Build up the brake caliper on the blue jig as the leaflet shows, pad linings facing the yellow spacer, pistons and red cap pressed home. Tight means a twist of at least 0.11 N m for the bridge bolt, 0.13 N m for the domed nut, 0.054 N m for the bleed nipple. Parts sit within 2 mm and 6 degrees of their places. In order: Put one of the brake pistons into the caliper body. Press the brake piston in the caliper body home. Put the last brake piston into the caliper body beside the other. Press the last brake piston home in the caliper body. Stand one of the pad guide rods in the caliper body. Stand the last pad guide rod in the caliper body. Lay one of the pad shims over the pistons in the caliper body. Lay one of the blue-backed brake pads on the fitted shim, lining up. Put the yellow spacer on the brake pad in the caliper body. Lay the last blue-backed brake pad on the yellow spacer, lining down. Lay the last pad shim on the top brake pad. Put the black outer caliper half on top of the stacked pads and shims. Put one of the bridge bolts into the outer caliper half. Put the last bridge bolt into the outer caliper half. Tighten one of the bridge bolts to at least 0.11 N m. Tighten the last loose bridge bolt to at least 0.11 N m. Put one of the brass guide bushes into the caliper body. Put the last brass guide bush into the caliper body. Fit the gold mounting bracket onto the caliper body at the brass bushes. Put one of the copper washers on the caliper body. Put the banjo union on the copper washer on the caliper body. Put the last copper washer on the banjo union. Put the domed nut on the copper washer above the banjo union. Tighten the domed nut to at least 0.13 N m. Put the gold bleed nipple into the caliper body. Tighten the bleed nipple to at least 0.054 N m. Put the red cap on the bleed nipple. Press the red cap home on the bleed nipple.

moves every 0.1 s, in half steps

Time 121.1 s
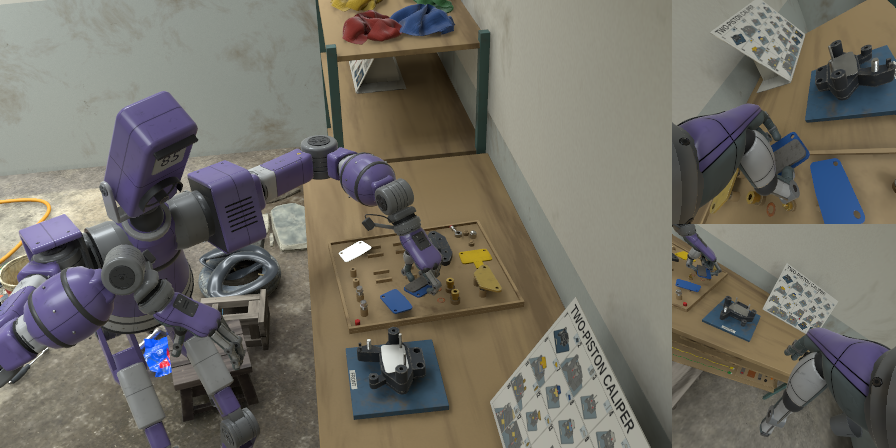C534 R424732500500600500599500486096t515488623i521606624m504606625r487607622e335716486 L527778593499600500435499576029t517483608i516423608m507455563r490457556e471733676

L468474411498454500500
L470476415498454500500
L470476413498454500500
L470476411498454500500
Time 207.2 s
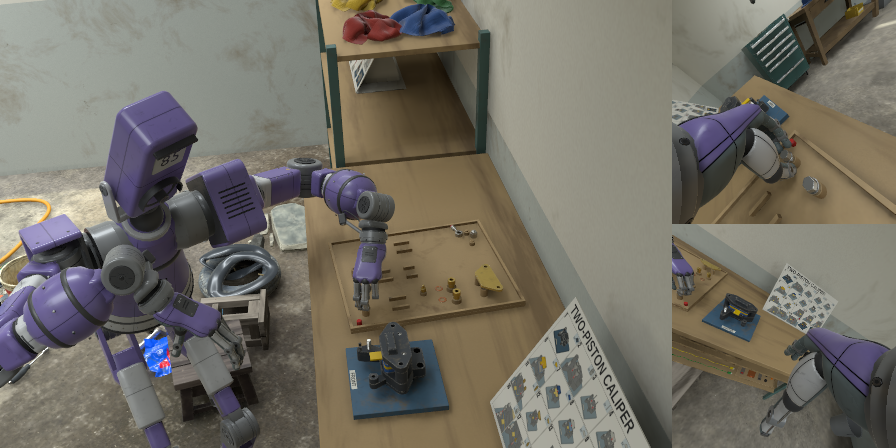C534 R424732500500600500599500486096t515488623i521606624m504606625r487607622e335716486 L495787596499600493520507598023t515472625i523434625m506434625r490460566e459750681

Lt500494500i500504500m500505500
Lt500495500i500504500m500505500
Lt500495500i500504500m500505500
Lt500495500i500504500m500505500
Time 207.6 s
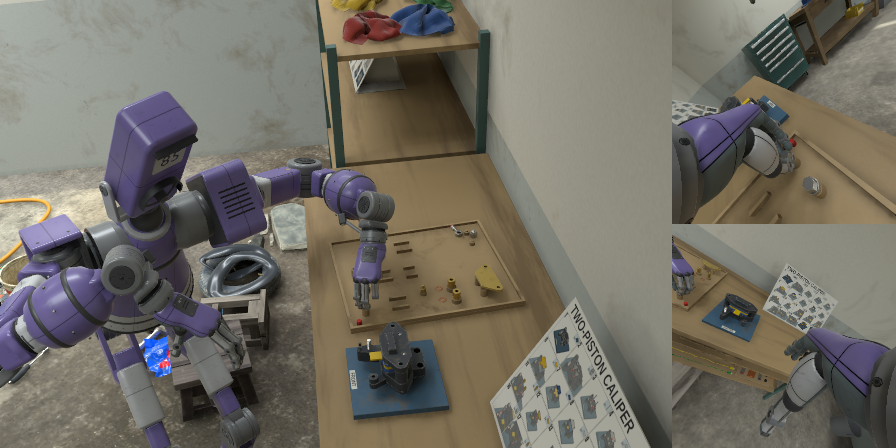C534 R424732500500600500599500486096t515488623i521606624m504606625r487607622e335716486 L495787596499600493520507598011t515465625i523439625m506441626r490460566e459750681

Lt500500499i500504501m500503500
Lt500496499i500501500m500502499
Lt501490497i499503499m500504498r500500498
Lt501484495i499505497m500506496r500500497
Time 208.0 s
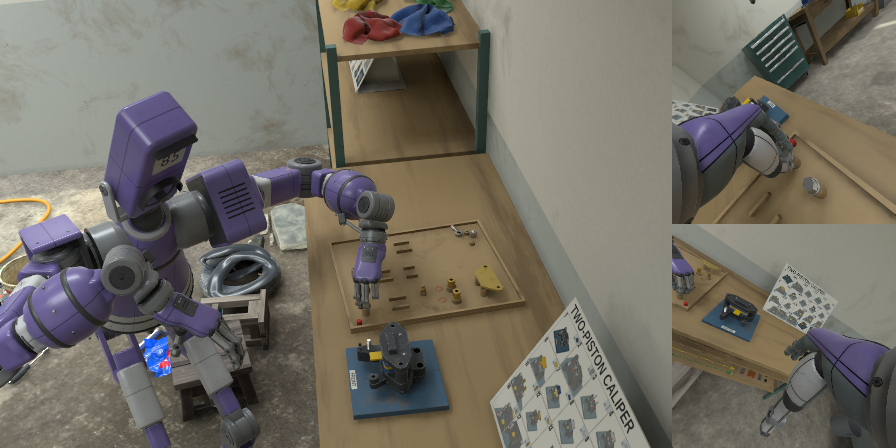C534 R424732500500600500599500486096t515488623i521606624m504606625r487607622e335716486 L495787596499600493520507598008t515464625i524440626m506442626r490460566e459750681

L500494500
L500484500t501485495i499507497m499508497r500500497
L500472500t501486496r500500497
L500464500
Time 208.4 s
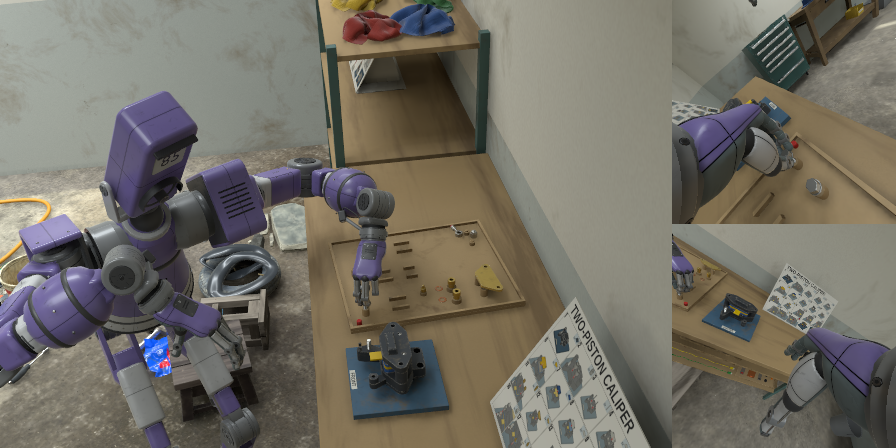C534 R424732500500600500599500486096t515488623i521606624m504606625r487607622e335716486 L495784596499600493520507598005t516462624i524441625m505442626r490460562e460749680

L498468500t501488496r500500497
L500478500
L500490500
L502496500t499488495m501508496r500499498
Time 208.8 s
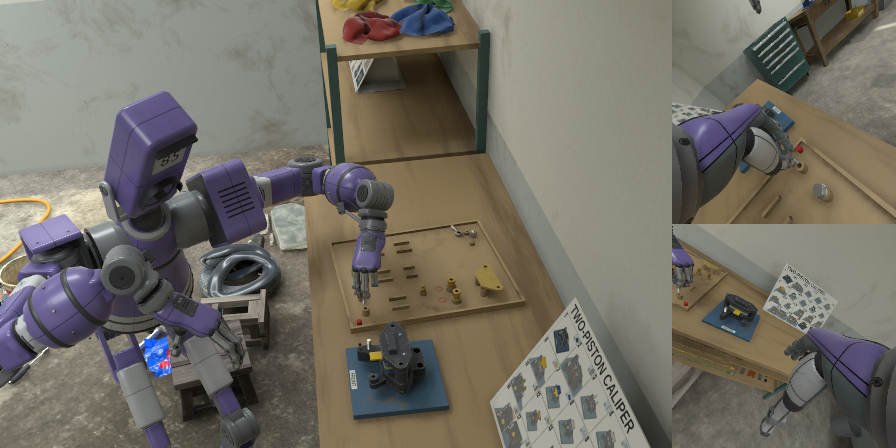C534 R424732500500600500599500486096t515488623i521606624m504606625r487607622e335716486 L495779596499600493520507598005t516462624i524441625m505443626r490460559e461749680

L500498500
hold
Lr500499499
Lt498492497i499504499m500506497r500499499
